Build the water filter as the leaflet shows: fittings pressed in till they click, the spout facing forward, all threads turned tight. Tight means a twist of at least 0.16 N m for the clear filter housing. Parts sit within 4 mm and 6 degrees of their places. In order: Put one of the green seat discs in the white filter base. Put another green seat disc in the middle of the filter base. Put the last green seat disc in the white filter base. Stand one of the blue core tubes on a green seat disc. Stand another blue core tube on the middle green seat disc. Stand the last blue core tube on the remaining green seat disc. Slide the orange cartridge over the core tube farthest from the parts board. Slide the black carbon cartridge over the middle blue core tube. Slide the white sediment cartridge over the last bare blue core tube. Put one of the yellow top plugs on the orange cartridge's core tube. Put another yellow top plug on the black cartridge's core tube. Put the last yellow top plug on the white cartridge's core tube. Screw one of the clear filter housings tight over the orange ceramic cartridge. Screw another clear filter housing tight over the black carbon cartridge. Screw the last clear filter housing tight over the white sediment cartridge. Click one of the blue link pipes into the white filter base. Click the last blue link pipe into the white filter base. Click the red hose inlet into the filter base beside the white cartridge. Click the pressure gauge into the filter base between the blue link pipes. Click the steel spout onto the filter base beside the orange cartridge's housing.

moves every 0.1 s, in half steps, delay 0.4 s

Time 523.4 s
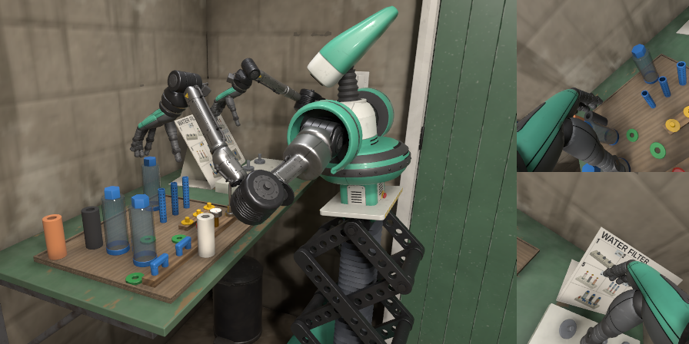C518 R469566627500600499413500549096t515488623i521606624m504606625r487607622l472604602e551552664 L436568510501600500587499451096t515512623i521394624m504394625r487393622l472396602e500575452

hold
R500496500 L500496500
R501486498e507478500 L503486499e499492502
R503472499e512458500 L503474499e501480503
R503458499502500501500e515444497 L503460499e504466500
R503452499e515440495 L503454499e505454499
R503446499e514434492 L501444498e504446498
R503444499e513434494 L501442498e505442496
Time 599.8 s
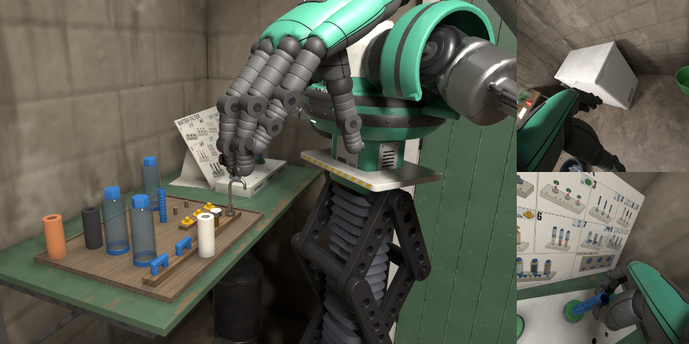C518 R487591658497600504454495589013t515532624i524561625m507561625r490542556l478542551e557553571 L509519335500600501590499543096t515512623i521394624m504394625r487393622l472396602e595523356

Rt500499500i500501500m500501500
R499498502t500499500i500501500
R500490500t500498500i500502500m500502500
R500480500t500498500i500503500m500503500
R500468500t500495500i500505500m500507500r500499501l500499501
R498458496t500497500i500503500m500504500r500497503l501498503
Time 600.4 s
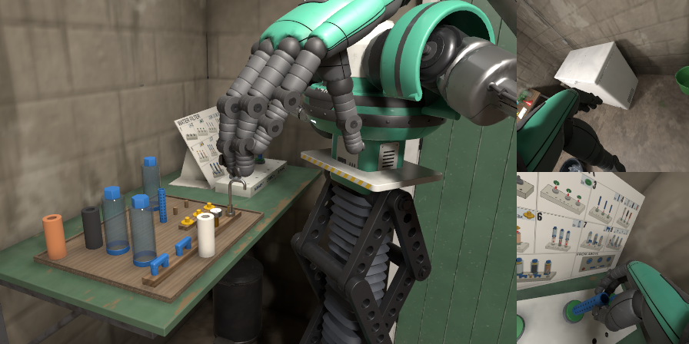C518 R487590658497600504454495589016t515531624i524562625m507562625r490542556l478542551e557553571 L509519335500600501590499543096t515512623i521394624m504394625r487393622l472396602e595523356

R487454479500498500500t500494500i500507500m500507500r500498506l500498505e510488506
R475460455500494500500i500505501
R461474428498490499500
R452488412498488499500r500500502l501500502
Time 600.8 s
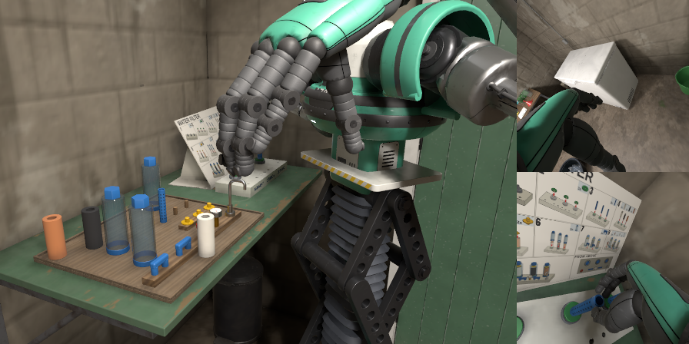C518 R487585658497600504454495589025t515527624i524567625m507567625r491541557l478540552e558552572 L509519335500600501590499543096t515512623i521394624m504394625r487393622l472396602e595523356

R447500404498488499500r500500502
R446506403498488499500l501500502
R446510403498488499500r500500502l500500502
R447510404497486501500r500500502e499512486
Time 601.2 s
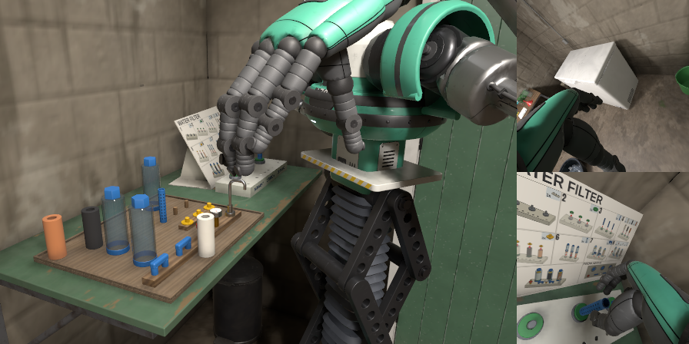C518 R481579647497600504450495586034t514523624i524572626m507572625r490540562l478539556e560552571 L509518335500600501590499543096t515512623i521394624m504394625r487393622l472396602e595523356

R447510404497486501500l500500502
R448508402498488499500l500500501
R447508401498488499500
R446508403497486501500
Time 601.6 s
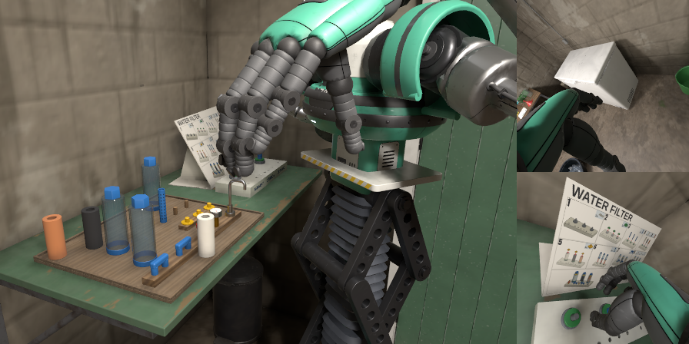C518 R469581624497600503441496581034t514522624i524572626m507572625r491540565l479539559e560556566 L509519335500600501590499543096t515512623i521394624m504394625r487393622l472396602e595523356

R447510404497486501500e478512499
R447510404498488499500e474512501
R447508404500488500500e467512501
R447506404500486500500
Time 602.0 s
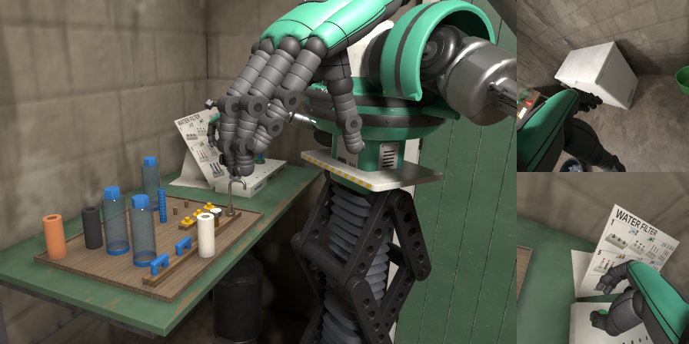C518 R459583603497600502434496575034t514522624i524572626m507572625r490540566l479539560e557560564 L509519335500600501590499543096t515512623i521394624m504394625r487393622l472396602e595523356

R447510404498486499500
R446510403497488501500
R446510403497488501500
R447508404498486499500e443512499
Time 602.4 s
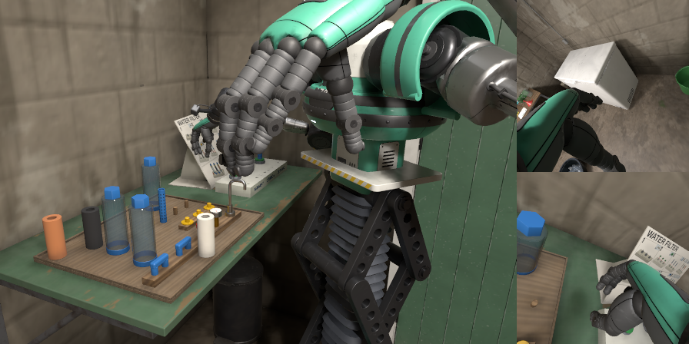C518 R448585583498600502428497569034t514522624i524572626m507572625r490540566l479539560e550562564 L509518335500600501590499543096t515512623i521394624m504394625r487393622l472396602e595523356

R447510404498486499500e439510497
R449514405497488501500e440512488
R453522414497490501500e447512480
R461530428498490499500e458510480
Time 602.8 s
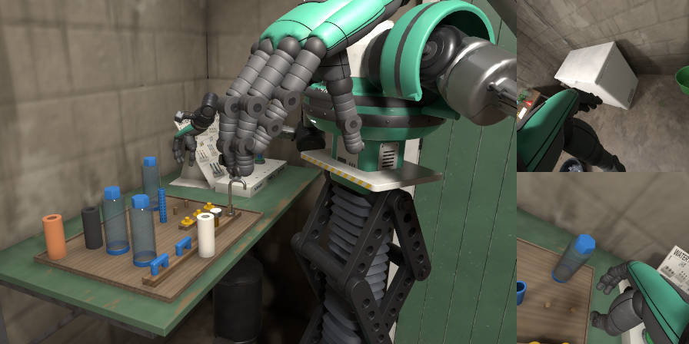C518 R438587563498600501422498562034t514522624i524572626m507572625r490540566l479539560e539565563 L509519335500600501590499543096t515512623i521394624m504394625r487393622l472396602e595523356

R472530449e475508483
R484528468499496502500
R495516485
hold
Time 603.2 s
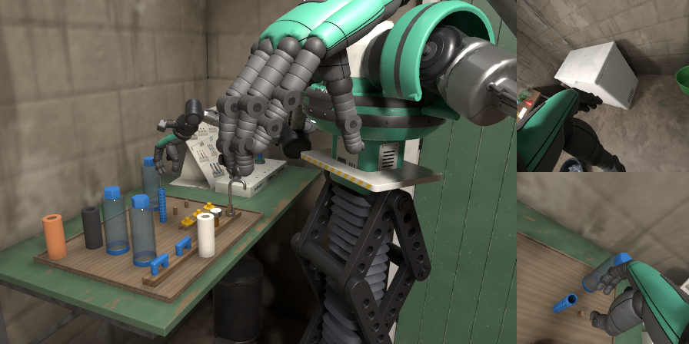C518 R428591546498600500418499557034t514522624i524572626m507572625r490540566l479539560e527568560 L509519335500600501590499543096t515512623i521394624m504394625r487393622l472396602e595523356

R500500500
hold
R500502500
R499510502
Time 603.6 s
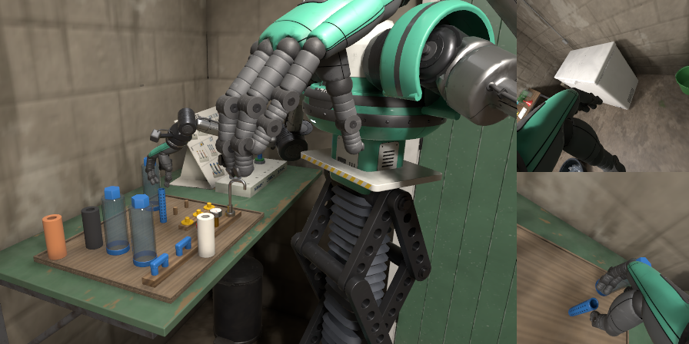C518 R426595542498600500417498555034t514522624i524572626m507572625r490540566l479539560e526568558 L509519335500600501590499543096t515512623i521394624m504394625r487393622l472396602e595523356

R502524501
R502532501
R500532500t501502500i500496500m500497500
R500526500t501504500i500494500m500495500
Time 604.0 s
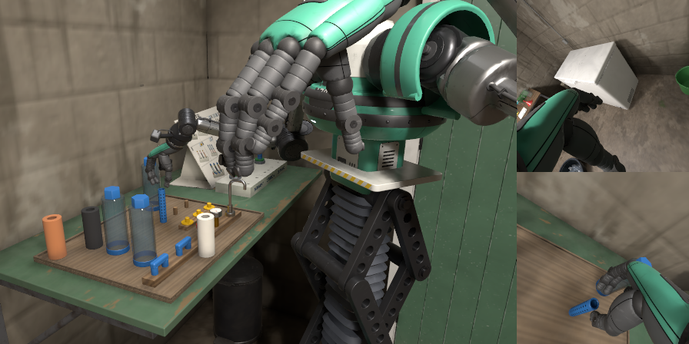C518 R426596542498600500417498555034t514522624i524572626m507572625r490540566l479539560e526569558 L509519335500600501590499543096t515512623i521394624m504394625r487393622l472396602e595523356

R500520500i500494500
R500510500t500504500i500494499m500495500
Rt500503500i500494499m500495500
Rt500503500i500494500m500495500
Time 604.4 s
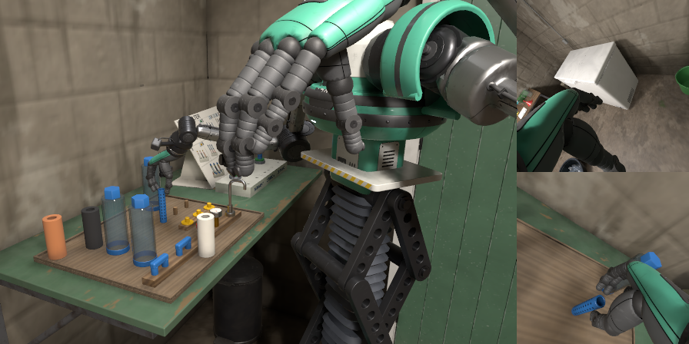C518 R426602542498600500417498555030t515524624i524568626m507570625r490540566l479539560e528569557 L509519335500600501590499543096t515512623i521394624m504394625r487393622l472396602e595523356

Rt500503500m500495500
Rt500503500i500496500m500495500
Rt500501500i500494500m500495500
Rt500502499i500498499m500499499
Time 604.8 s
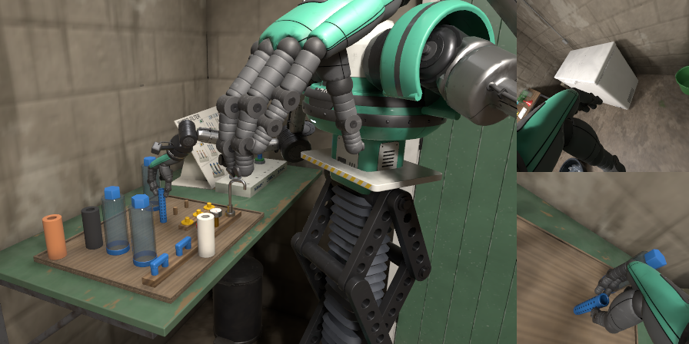C518 R426604542498600500417498555019t515528624i524561625m507563625r490540566l479539560e528569557 L509519335500600501590499543096t515512623i521394624m504394625r487393622l472396602e595523356

Rt500508498i499497499m499498498r500500499l500500499
Rt501515496i498496498m499496498r500500497l501500497
Rt501515496i498495498m500494498
R500498500i499493497m500493497r500500497
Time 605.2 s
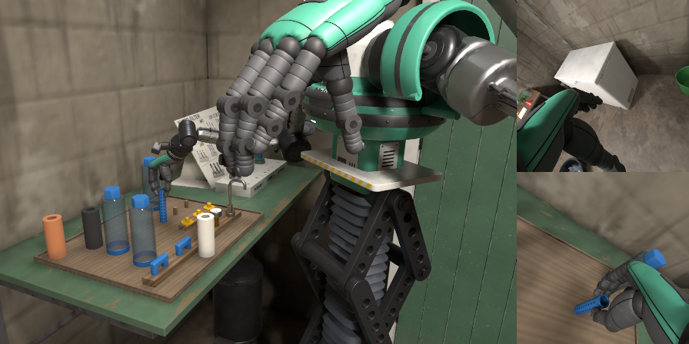C518 R426603542498600500417498555016t515528624i524557626m507560626r490540566l479539560e528569557 L509519335500600501590499543096t515512623i521394624m504394625r487393622l472396602e595523356

R500488500i499492497r500500497l501500497
R500476500
R500464500r500500497
R502456504r499500497l500500498
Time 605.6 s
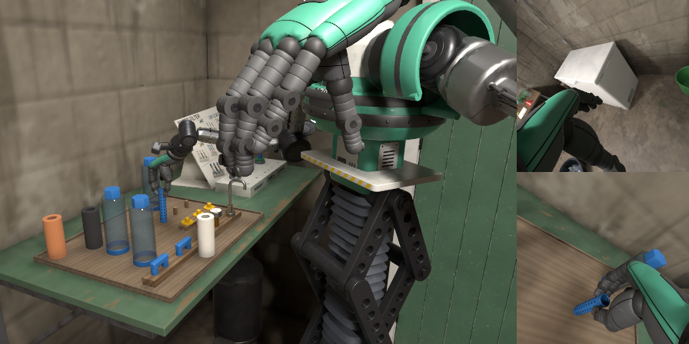C518 R426604542498600500417498555014t515531624i523558625m506560625r491540563l479539557e528569557 L509519335500600501590499543096t515512623i521394624m504394625r487393622l472396602e595523356

R512450523501502498500
R526448547499504497500
R542456571498508499500m500494498r500501498l500501498e540484530
R552466589500510500500
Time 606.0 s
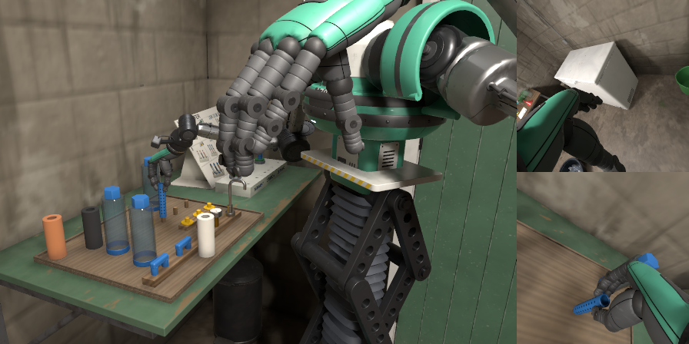C518 R426597542498600500417498555013t515531624i524558625m506560625r491540559l480539554e527569557 L509519335500600501590499543096t515512623i521394624m504394625r487393622l472396602e595523356

R556476598502512501500
R558482599500512500500
R556486598500510500500m499493497r500502500l500501499
R556486598501510498500
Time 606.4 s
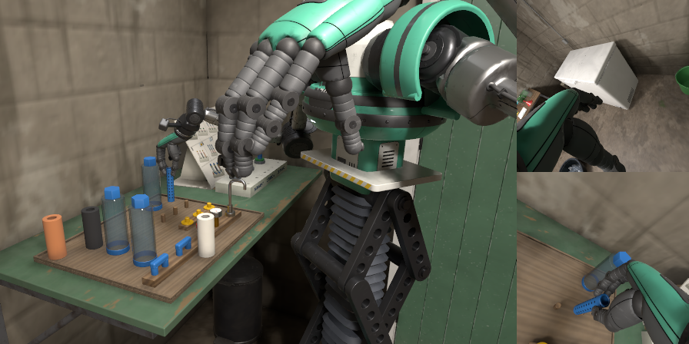C518 R434588555498600500419499559013t515531624i524558625m506560625r490540557l479540552e534566562 L509519335500600501590499543096t515512623i521394624m504394625r487393622l472396602e595523356

R555486600503512499500
R557484601503512499500r499501499l500501500
R558486599500512500500
R556486598500512500500
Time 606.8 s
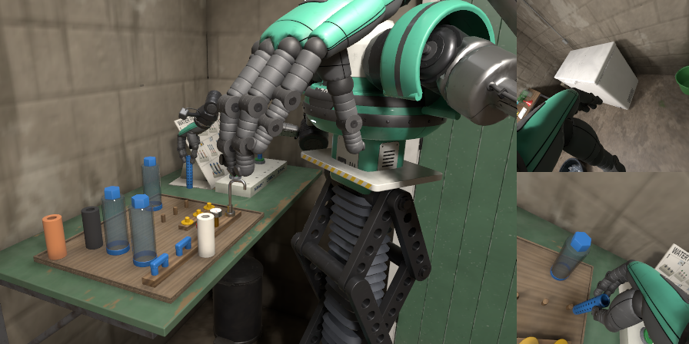C518 R445584575498600499424499565013t515531624i524558625m506560625r490542557l478541551e547563564 L509519335500600501590499543096t515512623i521394624m504394625r487393622l472396602e595523356

R556484598500512500500e533480508
R556484598500512500500
R556486598502512501500
R556490598503510499500
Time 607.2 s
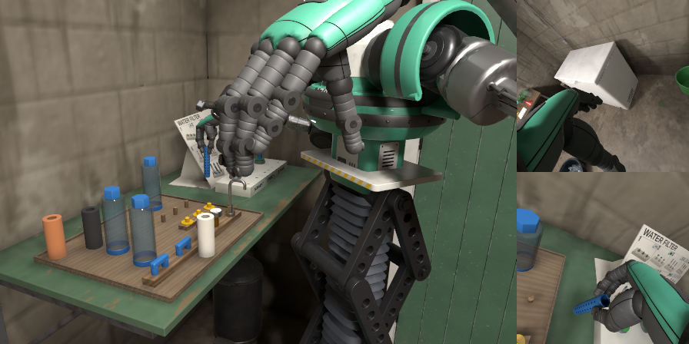C518 R456581596497600500429498571013t515531624i524558625m506560625r490543556l478542551e556560564 L509519335500600501590499543096t515512623i521394624m504394625r487393622l472396602e595523356

R553498591503510499500
R546508580500510500500
R535518560500508500500
R520522537
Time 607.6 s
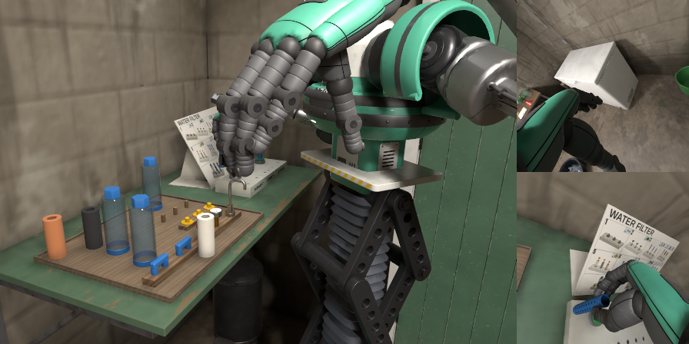C518 R468579616497600500435498576013t515531624i524558625m506560625r490543556l478542551e561556565 L509519335500600501590499543096t515512623i521394624m504394625r487393622l472396602e595523356

R509516517
hold
hold
hold
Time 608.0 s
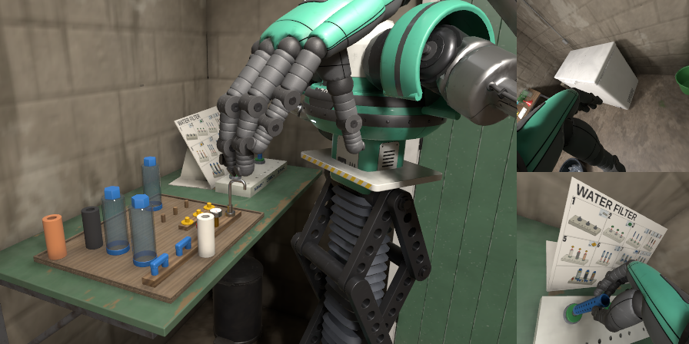C518 R475582629497600500439498579013t515531624i524558625m506560625r490543556l478542551e562555566 L509518335500600501590499543096t515512623i521394624m504394625r487393622l472396602e595523356

R499506497501502498500
R498514499502502497500
R498518499502500497500
R500518500
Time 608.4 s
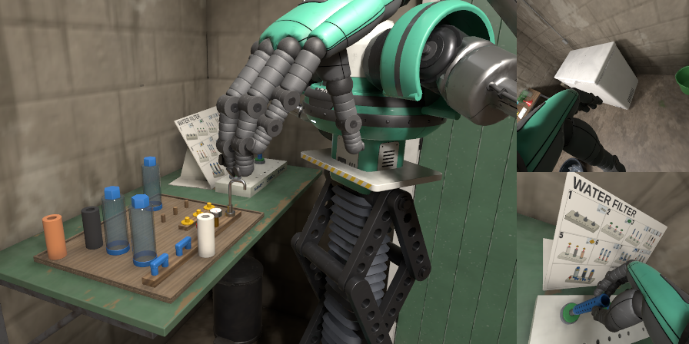C518 R475582630497600501439498579013t515531624i524558625m506560625r490543556l478542551e562555566 L509519335500600501590499543096t515512623i521394624m504394625r487393622l472396602e595523356

R500522500
R500526500
R500524500
R501520498
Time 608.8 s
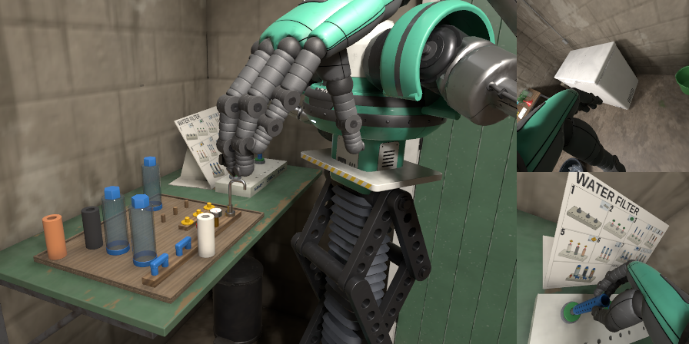C518 R475586630499600502439498580013t515531624i524558625m506560625r490543556l478542551e562556565 L509519335500600501590499543096t515512623i521394624m504394625r487393622l472396602e595523356

hold
R500504500
hold
hold
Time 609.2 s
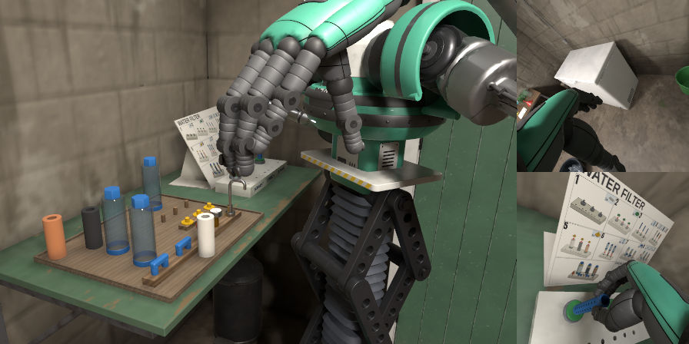C518 R475591630499600502439498580013t515531624i524558625m506560625r490543556l478542551e562557564 L509519335500600501590499543096t515512623i521394624m504394625r487393622l472396602e595523356

R499500502t500510497i499495498m500495498
R499498502t500503499i500498499m500498499
Rt500499500i500501500m500501500
R500498500t500499500i500502500
R500490500t500499500i500502500m500502500
R500478500t500498500i500502500m500503500
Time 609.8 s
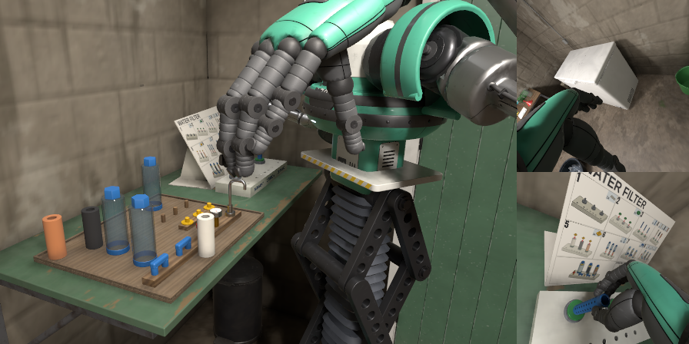C518 R475591630499600502439498580013t515530624i524558625m506560625r490543556l478542551e562557564 L509519335500600501590499543096t515512623i521394624m504394625r487393622l472396602e595523356

R500466500t500495500i500506500m500507500r500499501l500499501
R498460496t500497500m500504500r500499502
R483456478500496500500t500493500i500510500m500508500r500498506l501498505
R465458456500490500500t500489500i500513500m500511500r500500505l501499503e496492514
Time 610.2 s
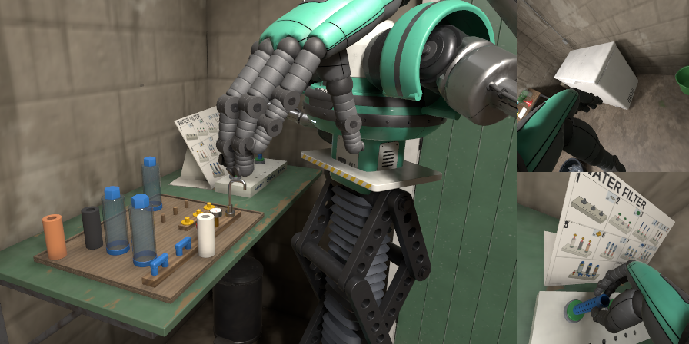C518 R475589630499600502439498580018t515528624i524560625m506562625r490543556l478542551e562556564 L509519335500600501590499543096t515512623i521394624m504394625r487393622l472396602e595523356

R449470433500486500500t500485500i500516500m500515500r500499503l501499506e491496511
R439488418500482500500t500489500r500500502
R434498410500482500500t500495500r500500502l500499504
R433502409497482501500r500500502l500500502
